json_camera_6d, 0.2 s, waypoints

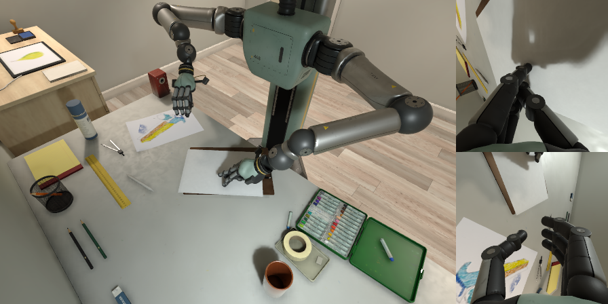R -166 -156 949, -1 100 -4, -24 -5 -97, 24, tips 0 -18 145, 23 24 146, 0 24 147, -23 24 147. L 13 101 871, -61 37 71, 72 63 29, 0, tips 0 -26 140, 23 -9 155, 0 -40 158, -23 -9 156. Camera 722, 0 -68 -73
{"right": {"position": [-0.166, -0.156, 0.949], "rotation": [0.971, 0.002, -0.239, -0.239, -0.045, -0.970], "gripper": 0.024, "thumb": [0.000, -0.018, 0.145], "index": [0.023, 0.024, 0.146], "middle": [0.000, 0.024, 0.147], "ring": [-0.023, 0.024, 0.147]}, "left": {"position": [0.013, 0.101, 0.871], "rotation": [0.337, -0.685, 0.646, 0.719, 0.630, 0.293], "gripper": 0.000, "thumb": [0.000, -0.026, 0.140], "index": [0.023, -0.009, 0.155], "middle": [0.000, -0.040, 0.158], "ring": [-0.023, -0.009, 0.156]}}

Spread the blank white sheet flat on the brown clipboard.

{"right": {"position": [-0.201, -0.183, 0.940], "rotation": [0.953, 0.001, -0.302, -0.302, 0.000, -0.953], "gripper": 0.024, "thumb": [0.000, -0.018, 0.145], "index": [0.023, 0.024, 0.147], "middle": [0.000, 0.024, 0.147], "ring": [-0.023, 0.025, 0.147]}, "left": {"position": [0.013, 0.101, 0.872], "rotation": [0.338, -0.686, 0.645, 0.720, 0.629, 0.293], "gripper": 0.000, "thumb": [0.000, -0.035, 0.134], "index": [0.023, -0.008, 0.155], "middle": [0.000, -0.019, 0.157], "ring": [-0.023, -0.008, 0.155]}}
